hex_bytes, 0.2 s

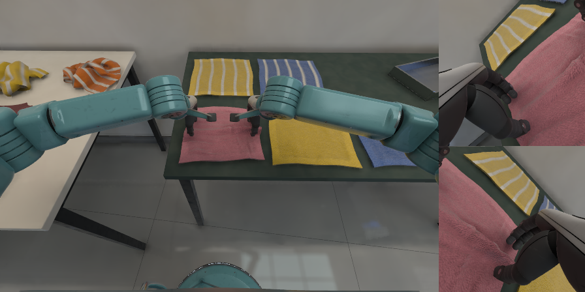R 102 433 382, 0 100 0, 1 0 100, 42, tips 15 18 125, 21 75 125, 4 75 125. L -84 433 383, 0 100 0, -1 0 -100, 42, tips 15 -18 124, 21 -75 125, 4 -75 125. Base. Head 0 55. Camera 468, 0 82 57, 100 0 0

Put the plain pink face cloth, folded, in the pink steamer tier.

7FF80D87F8008008008FA80080080080080080080080080080D800872800800800903800800800800800800800800800800800800800800
